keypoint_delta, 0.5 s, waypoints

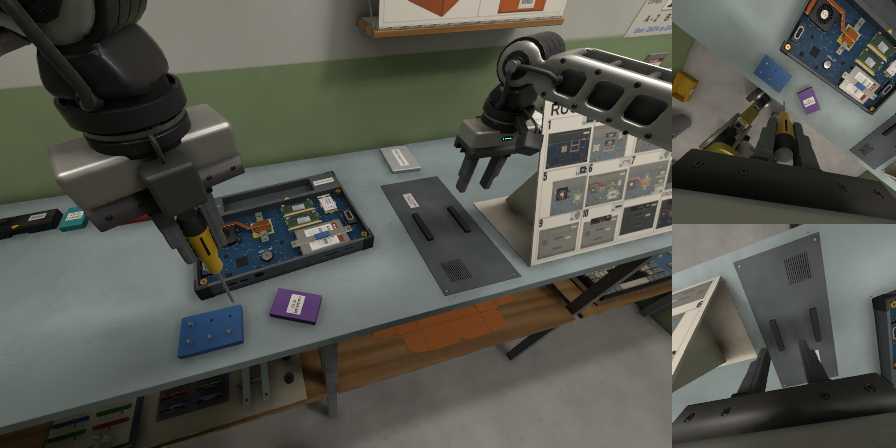R 262 329 420, 0 100 0, -98 0 -20, 40. L -137 219 183, -1 100 0, 76 1 65, 21. Base. Camera 1307, 0 72 69, 100 0 0

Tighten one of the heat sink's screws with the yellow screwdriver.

R500500500 L494532650482499488518500511 B500500500
